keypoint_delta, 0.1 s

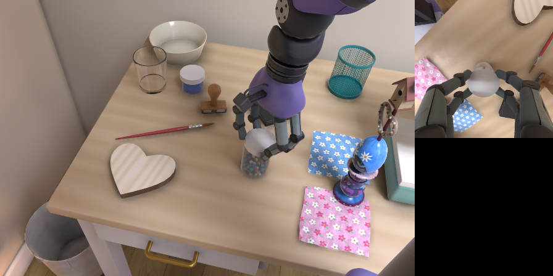R 108 494 432, -10 99 -4, -62 -3 78, 41, tips 19 -29 147, 18 28 146, -18 28 146, -18 -29 146. Camera 578, 2 75 66, 100 -2 0

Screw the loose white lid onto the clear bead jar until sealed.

R492501497495500515514501493t500515496i500480494m500480494r500519495
